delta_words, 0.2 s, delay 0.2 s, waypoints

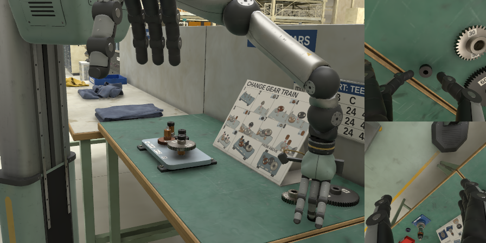R -54 28 402, 0 100 0, 31 0 95, 126, tips 0 -75 145, 23 74 147, 0 74 147, -23 74 147. L 333 416 793, 0 100 0, 47 -1 89, 43, tips 0 31 144, 23 -100 132, 0 -29 146, -23 -102 129. Base. Camera 450, 0 25 97, 100 -2 0

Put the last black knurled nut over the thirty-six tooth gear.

R right 0 tipaway 0 L down 15 near 1 tipaway 0 close 19t500492501i500497497m500510501r500499500 B500500500
